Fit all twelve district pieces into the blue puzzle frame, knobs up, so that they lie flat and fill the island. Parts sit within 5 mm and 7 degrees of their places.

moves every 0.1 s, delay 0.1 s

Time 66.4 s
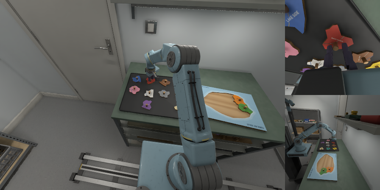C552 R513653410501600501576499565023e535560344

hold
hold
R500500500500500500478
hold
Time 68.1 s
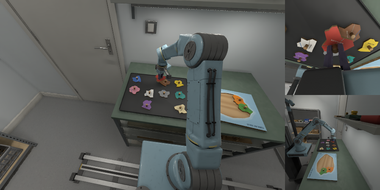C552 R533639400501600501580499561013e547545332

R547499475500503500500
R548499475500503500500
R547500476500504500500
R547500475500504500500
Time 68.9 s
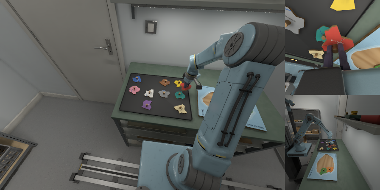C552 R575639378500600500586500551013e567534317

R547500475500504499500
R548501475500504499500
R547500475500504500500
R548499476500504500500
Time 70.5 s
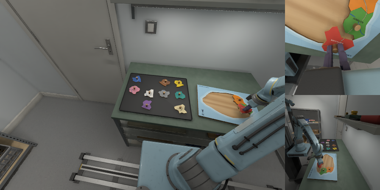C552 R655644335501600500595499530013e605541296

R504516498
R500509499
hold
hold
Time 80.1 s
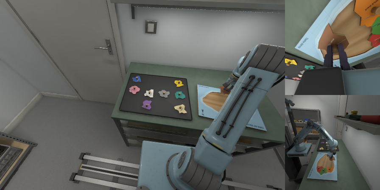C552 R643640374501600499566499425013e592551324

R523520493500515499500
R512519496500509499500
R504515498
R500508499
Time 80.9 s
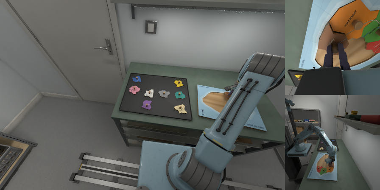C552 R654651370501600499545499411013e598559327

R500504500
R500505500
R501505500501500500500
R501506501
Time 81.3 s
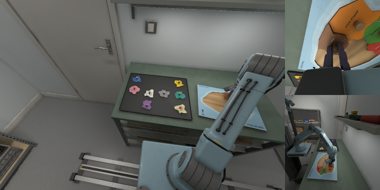C552 R654652370501600499546499411013e598560327

R501505501500501500500
R500503501
hold
hold
R500501500500500500510
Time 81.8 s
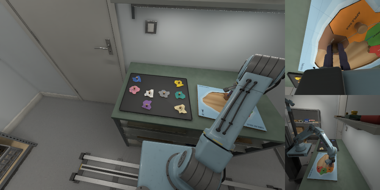C552 R654654371501600499545499411013e599561327

R500501500500500500509
hold
hold
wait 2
R500488501
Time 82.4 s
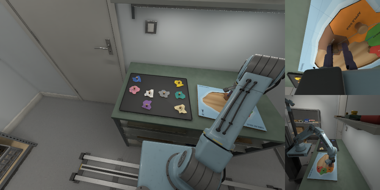C552 R654654371501600499545499411023e599561327

R496477502500499500500
R483472503500496500500
R469474503500492500500
R457481504500489500500
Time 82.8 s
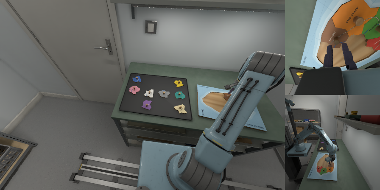C552 R651646371501600500547499412023e595556326

R450489505500488500500
R447495506500487500500
R447498506500487501500
R446500505499487501500
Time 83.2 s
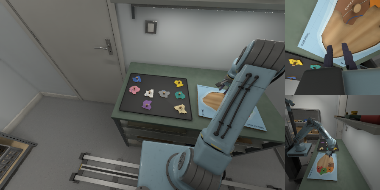C552 R630640374501600500562499422023e583545323

R447500505499487500500
R446499506500487500500
R446500506500487500500
R447500505500487500500
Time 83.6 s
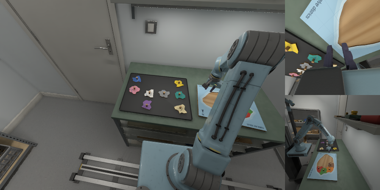C552 R606640376501600500576499435023e572539322

R446500505500487500500
R447500505500487500500
R447500506500487500500
R447500506500487501500
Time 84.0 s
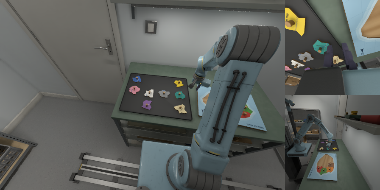C552 R583640379501600500588499452023e561536321

R446500505500487501500
R447500506500487500500
R447500506500487500500
R446500506500487500500
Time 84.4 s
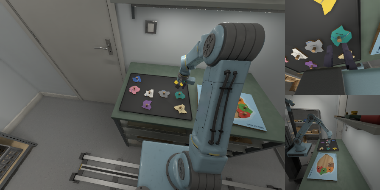C552 R562640381501600501595499468023e551535321

R447500505500487500500
R447500505500488500500
R447500505500488500500
R446500506500487500500
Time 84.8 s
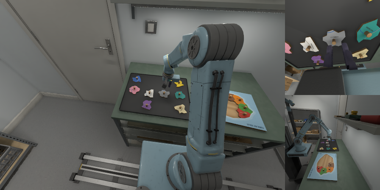C552 R535640384501600501599499490023e541536322

R446500506500486501500
R447501506500487501500
R447500506500487500500
R447501505500487500500
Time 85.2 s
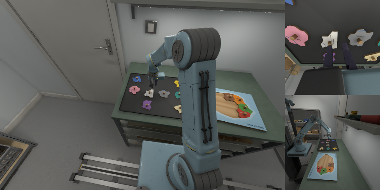C552 R512640386500600501600500510023e531540325

R449503505500488500500
R455506505500489500500
R461507504500491501500
R472510503500493501500
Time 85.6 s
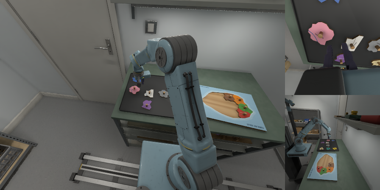C552 R490642389501600501596499528023e521546328

R482512502500495500500
R491509501
hold
hold
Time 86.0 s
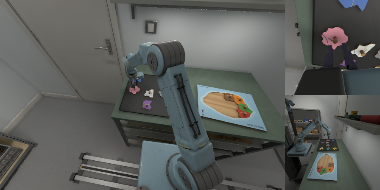C552 R481646390501600500594499535023e516551331

hold
R501507501
R501515501
R500518501
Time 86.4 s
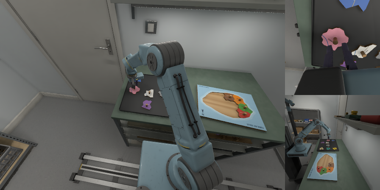C552 R481648390500600500594499535023e516551331

R500516500
R501512500501500500500
R502508500
R501504500
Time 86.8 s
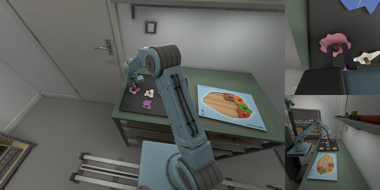C552 R481654390501600501594499535023e515554334

hold
hold
R500499500500500500478
hold
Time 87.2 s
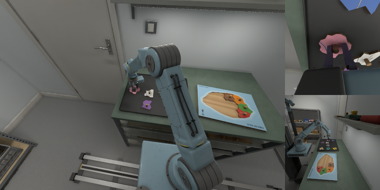C552 R481655390500600501594499535023e514555334

R500500500
hold
hold
hold
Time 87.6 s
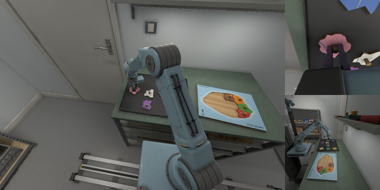C552 R481655390500600501594499535013e515555334

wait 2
R500490500
R503479499500502500500
R514471497500507500500
R526470495500512500500
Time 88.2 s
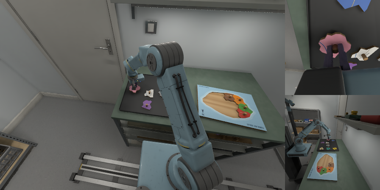C552 R482649390500600501594499533013e516552332

R539475492500518500500
R548483490499522500500
R551492489499524500500
R552496489500525500500
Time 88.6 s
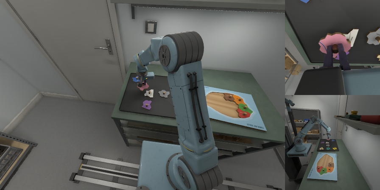C552 R498640387500600501600500509013e524542325

R552498489500525499500
R554500489500525499500
R552501489500524500500
R553500489500525500500
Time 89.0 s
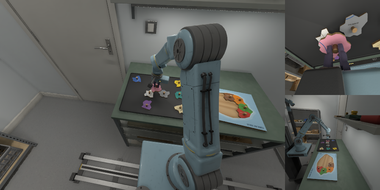C552 R521639381501600501596499471013e532536320

R553499489500525500500
R552499489499524500500
R552500489499524499500
R552500489500525499500
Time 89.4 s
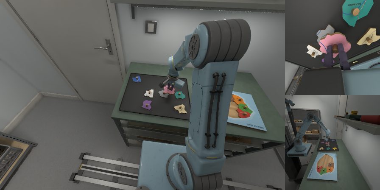C552 R547639376501600500575500434013e540532317

R552500488500525500500
R552500489500525500500
R553500489500525500500
R553500489500525500500
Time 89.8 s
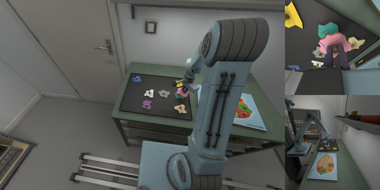C552 R570639371501600500545500411013e548531315

R553500489500525500500
R552500489500524499500
R552500489500524499500
R553500489500525500500
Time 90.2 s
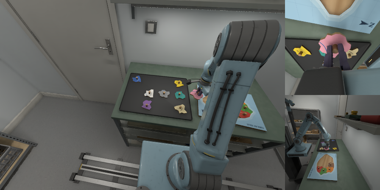C552 R593639366501600500508500400013e556533317

R553500489500525500500
R553500489500525500500e526509505
R552500489500525500500
R552500489500524500500
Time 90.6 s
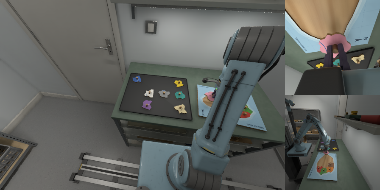C552 R617639361501600499470500405013e567536319

R552502489500525500500
R553504489501525500500
R550507490501523499500
R544511491500520499500
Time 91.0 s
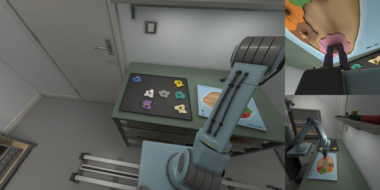C552 R640640356500600500437500422013e578543323

R535516492500516500500
R525520494500512500500
R513519497
R504516500500502500500
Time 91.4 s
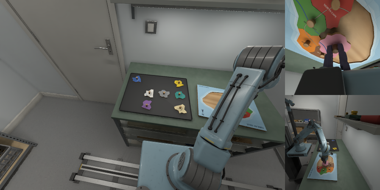C552 R653647353500600499421500438013e589552327

R501509500
hold
R499500500
hold
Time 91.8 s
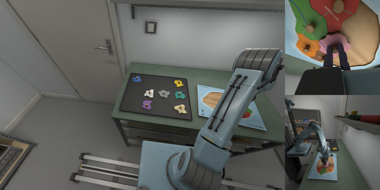C552 R654651353500600499421500439013e591555328

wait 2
R499501500
R499502500
R499502500
R500503500
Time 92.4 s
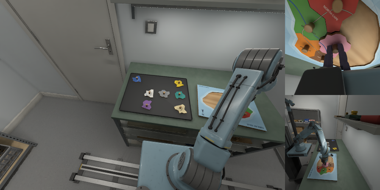C552 R654651353500600499421500439013e590555328

R500505500
R501506500
R502505500500501500500
hold
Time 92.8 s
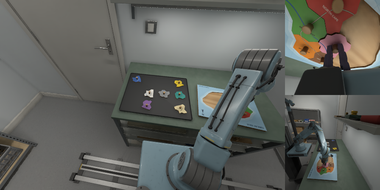C552 R654653353500600499421500439013e591556329

hold
hold
R500500501500500500510
R500500501500500500509
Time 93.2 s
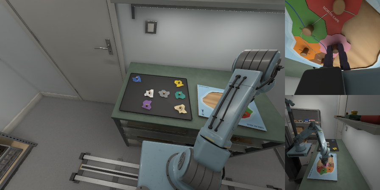C552 R654654353500600499420500440013e591556329

hold
hold
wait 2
R500490500
R498479502500499500500
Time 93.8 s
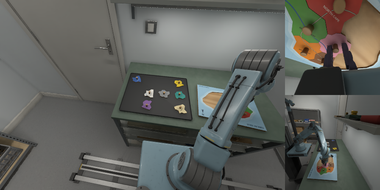C552 R654654353500600499420500440022e591556329

R488473509500495500500
R476475516500491500500
R465482523500488500500
R460489526500486500500
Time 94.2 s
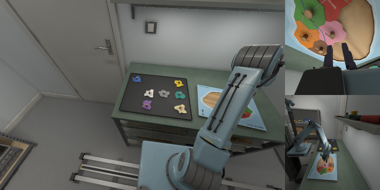C552 R649644357500600500425500434022e585550327

R457495529500485500500
R456498528500484500500
R456500529500484500500
R456500528500485500500
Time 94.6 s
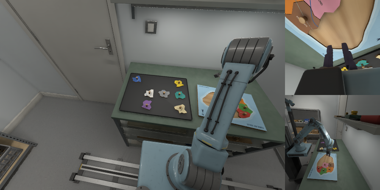C552 R633640367501600500439500420022e574546329

R456500528500484500500
R456500529500484500500
R456500529500484500500
R456500528500484500500
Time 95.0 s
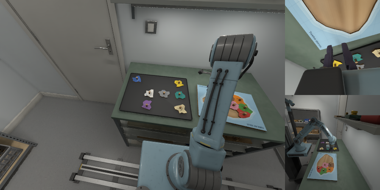C552 R611640382501600500463500407022e564546331

R456500529500485501500
R457501529500485501500
R457502528500484500500
R459503527500485500500
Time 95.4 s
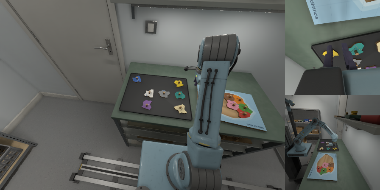C552 R592641394500600500486500401022e556548334

R463505524501487500500
R469507520501489500500
R477510515500492500500
R486512510500495500500
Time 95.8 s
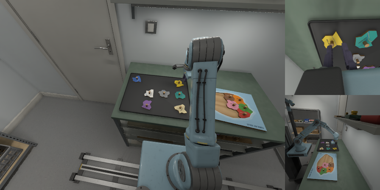C552 R575643405501600500506500400022e549552339

R493509504
hold
R500500500
hold
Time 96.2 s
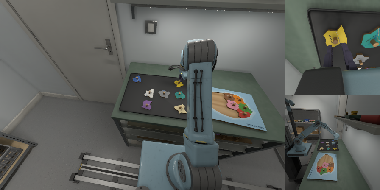C552 R571646407501600500511500401022e547555341

R500501500500499500500
R500507500
R500513500
R500517500
R500516500
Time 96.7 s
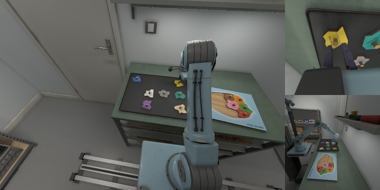C552 R571649407501600500512500401022e548556342

R500512499
R500508498
R500504499
hold
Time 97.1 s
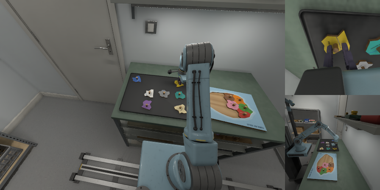C552 R571654407501600500512500401022e548558343

hold
R500500500500500500478
hold
hold
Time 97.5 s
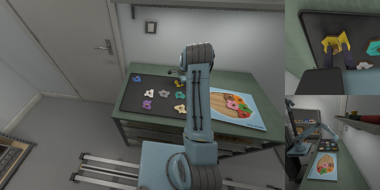C552 R571655407501600500512500401022e548558343

hold
hold
hold
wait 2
R501490499
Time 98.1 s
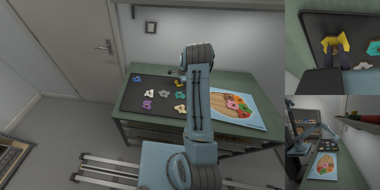C552 R571655407501600500512500401013e548558343

R503480498
R510472491500502500500
R518470484500503500500
R528475475500504501500
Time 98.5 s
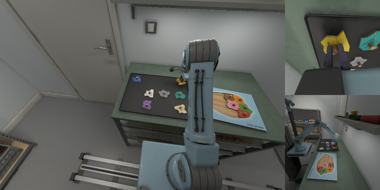C552 R575646404501600500510500400013e549554340

R535483469500506501500
R539491466499507500500
R539495465499507499500
R539498465500506500500
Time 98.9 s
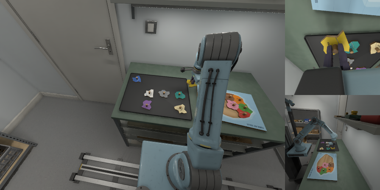C552 R590639391500600500501500400013e555545332

R539499465500506500500
R539500465500506500500
R539501465499507500500
R539500464499507500500
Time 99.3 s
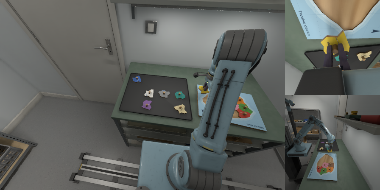C552 R607639375500600500492500400013e563540325

R539500465500506500500
R539500465500506500500
R540500465500507500500
R539501466500507500500
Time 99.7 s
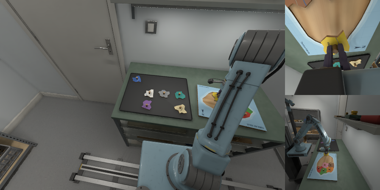C552 R622639361500600500483500401013e572538320

R538503465499506499500
R536507468499506499500
R532511471500506500500
R526517477500504500500
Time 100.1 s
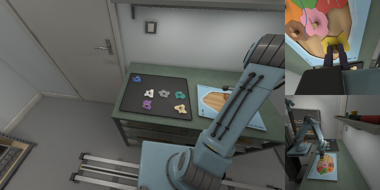C552 R639641346501600499474499404013e582539316

R518520484500503500500
R509519493
R503515497
R500509499
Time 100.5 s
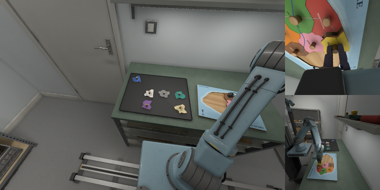C552 R647649339500600499469499405013e590544316

hold
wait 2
R499501500
R499502500
R500503501
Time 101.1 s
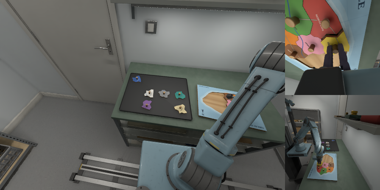C552 R647651339500600499469499405013e591545317

R500504500
R500505500
R501505500
R502505500500499500500
